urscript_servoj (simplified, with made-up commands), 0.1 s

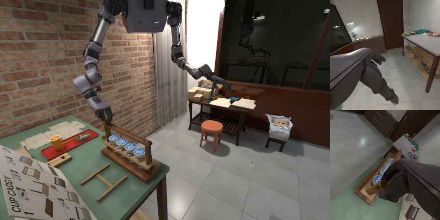R joints -10 32 89 56 -52 -46, 386 -412 1007, -2 -3 -100, 82 57 -3, 31, tips 15 24 124, 23 70 125, 5 71 125, -11 40 66, -27 38 60. L joints -14 10 88 -22 -22 69, 457 353 1050, 44 -22 -87, -75 -62 -23, 96, tips 15 12 123, 26 -105 124, 5 -106 125, -16 -106 122, -40 -102 103. Torso joints 783. Base. Camera 1192 -435 1380, -82 40 -40, 45 89 -3
right: servoj([-0.1749, 0.5504, 1.5612, 0.9705, -0.9037, -0.7957])
right: rq_move(172)
right: set_thumb([0.015, 0.024, 0.124])
right: set_index([0.023, 0.070, 0.125])
right: set_middle([0.005, 0.071, 0.125])
right: set_ring([-0.011, 0.040, 0.066])
right: set_little([-0.027, 0.038, 0.060])
left: servoj([-0.2444, 0.1722, 1.5407, -0.3790, -0.3811, 1.2087])
left: rq_move(0)
left: set_thumb([0.015, 0.012, 0.123])
left: set_index([0.026, -0.105, 0.124])
left: set_middle([0.005, -0.106, 0.125])
left: set_ring([-0.016, -0.106, 0.122])
left: set_little([-0.040, -0.102, 0.103])
set_torso([0.783])
set_base([0.000, 0.000, 0.0000])

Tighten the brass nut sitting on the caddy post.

right: servoj([-0.0507, 0.5808, 1.4269, 1.1865, -1.1437, -1.2331])
right: set_index([0.022, 0.070, 0.125])
right: set_middle([0.005, 0.070, 0.125])
left: servoj([-0.2458, 0.1730, 1.5413, -0.3796, -0.3811, 1.2098])
set_base([0.000, 0.000, -0.0001])
